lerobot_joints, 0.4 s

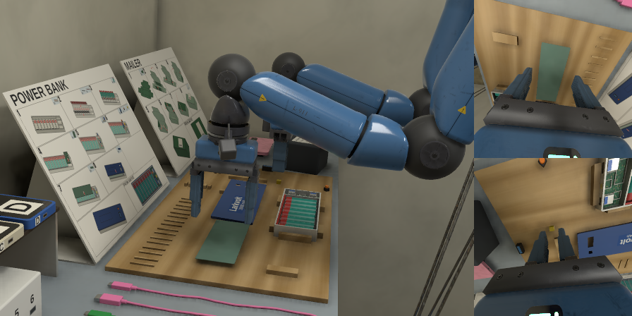R joints -2 4 104 0 -108 4, 454 -203 56, 0 1 -100, 3 100 1, 23. L joints -1 13 97 0 -110 -89, 511 205 84, 0 0 -100, 100 0 0, 79. Torso joints 733. Base. Camera 359 1089 435, 14 -95 -28, -98 -17 7
{"right_j1.pos": -1.8, "right_j2.pos": 3.7, "right_j3.pos": 104.2, "right_j4.pos": 0.3, "right_j5.pos": -107.8, "right_j6.pos": 3.6, "right_grip.pos": 24, "left_j1.pos": -1.3, "left_j2.pos": 13.3, "left_j3.pos": 96.9, "left_j4.pos": 0.0, "left_j5.pos": -110.0, "left_j6.pos": -88.8, "left_grip.pos": 84, "t1.pos": 733.4, "forward.pos": 0.0, "left.pos": 0.0, "turn_left.pos": 0.0}

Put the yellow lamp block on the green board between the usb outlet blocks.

{"right_j1.pos": -1.6, "right_j2.pos": 3.6, "right_j3.pos": 102.8, "right_j4.pos": 0.0, "right_j5.pos": -106.1, "right_j6.pos": 3.5, "right_grip.pos": 24, "left_j1.pos": -1.3, "left_j2.pos": 13.3, "left_j3.pos": 96.8, "left_j4.pos": 0.0, "left_j5.pos": -109.9, "left_j6.pos": -88.8, "left_grip.pos": 84, "t1.pos": 733.4, "forward.pos": -0.2, "left.pos": 0.1, "turn_left.pos": 0.0}
